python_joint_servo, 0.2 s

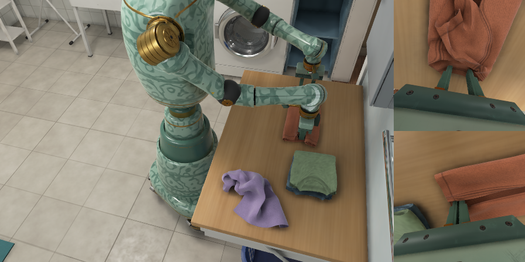R joints 39 -17 0 61 125 119 148, 527 -100 814, -1 0 -100, 0 100 0, 2. L joints 51 22 -55 70 81 -106 -21, 522 185 815, 0 0 -100, -100 0 0, 34. Torso joints 374. Base. Camera 438 -1022 1790, -24 64 -73, 96 28 -6
right.servo_j([0.686, -0.302, 0.003, 1.058, 2.190, 2.071, 2.586])
right.gripper.move(0.002)
left.servo_j([0.884, 0.387, -0.965, 1.223, 1.414, -1.845, -0.363])
left.gripper.move(0.034)
torso.move(0.374)
base.move(0.000, 0.000, 0.000)

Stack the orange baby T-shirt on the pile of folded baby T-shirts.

right.servo_j([0.687, -0.303, 0.007, 1.047, 2.194, 2.061, 2.591])
right.gripper.move(0.004)
left.servo_j([0.883, 0.380, -0.966, 1.205, 1.404, -1.830, -0.378])
